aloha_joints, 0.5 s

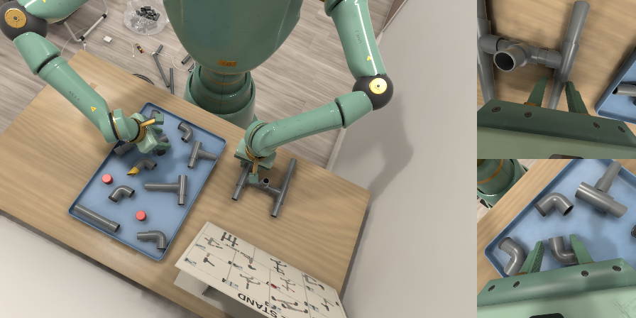R joints 84 52 -109 101 -88 63 -104, 391 -187 24, -27 45 -85, 84 54 1, 50. L joints 86 24 -106 95 -129 84 30, 463 94 24, 0 1 -100, -34 -94 0, 37. Torso joints 291. Base. Camera 802 -47 921, -37 11 -92, -3 99 12
[1.505, 0.425, -1.842, 1.653, -2.243, 1.470, 0.523, 0.34, 1.468, 0.906, -1.904, 1.771, -1.535, 1.103, -1.815, 0.46, 0.291, 0.000, 0.000, 0.000]

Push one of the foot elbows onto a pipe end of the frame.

[1.499, 0.423, -1.843, 1.647, -2.247, 1.464, 0.524, 0.00, 1.463, 0.899, -1.905, 1.767, -1.537, 1.100, -1.821, 0.09, 0.291, 0.000, 0.000, 0.000]
